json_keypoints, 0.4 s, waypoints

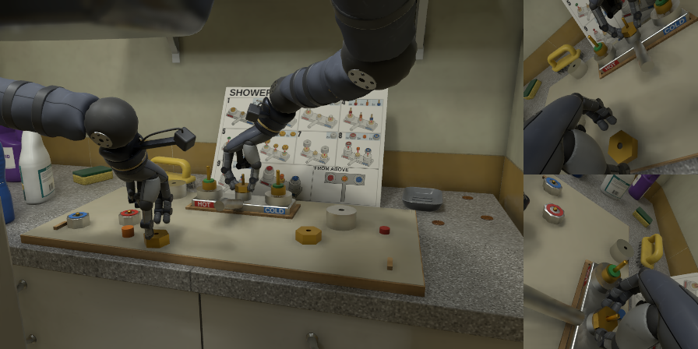R 604 3 73, 0 0 -100, 30 95 0, 26, tips 15 24 124, 24 64 125, 7 65 125, -10 40 63, -21 39 57. L 390 101 56, 0 0 -100, -99 -15 0, 54, tips 15 -12 124, 24 -81 125, 6 -81 125, -10 -40 66, -21 -39 59. Camera -262 -254 335, 94 23 -26, 23 -97 -1
{"right": {"points": [604.4, 3.0, 192.9, 597.2, -18.5, 72.9, 610.7, 25.0, 72.9], "thumb": [15.4, 24.1, 124.1], "index": [23.8, 64.5, 125.0], "middle": [6.6, 64.7, 125.2], "ring": [-9.7, 40.3, 63.0], "little": [-20.7, 39.0, 57.0]}, "left": {"points": [389.4, 100.7, 176.1, 353.1, 95.8, 56.0, 426.1, 106.8, 56.2], "thumb": [14.9, -12.3, 124.4], "index": [23.7, -81.4, 125.2], "middle": [6.1, -81.0, 125.1], "ring": [-10.1, -40.1, 66.1], "little": [-21.3, -39.2, 59.5]}}

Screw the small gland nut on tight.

{"right": {"points": [604.3, 4.0, 193.3, 593.9, -7.5, 73.3, 613.8, 16.2, 73.3], "thumb": [17.4, 51.1, 115.4], "index": [21.8, 50.5, 120.5], "middle": [5.7, 48.8, 118.3], "ring": [-9.7, 40.2, 59.4], "little": [-20.2, 39.0, 54.0]}, "left": {"points": [388.2, 102.1, 176.3, 351.8, 97.0, 56.2, 425.1, 107.5, 56.4], "thumb": [14.7, -12.5, 124.5], "index": [23.7, -81.3, 124.5], "middle": [6.1, -81.1, 125.3], "ring": [-9.5, -40.3, 66.0], "little": [-20.8, -39.1, 59.2]}}
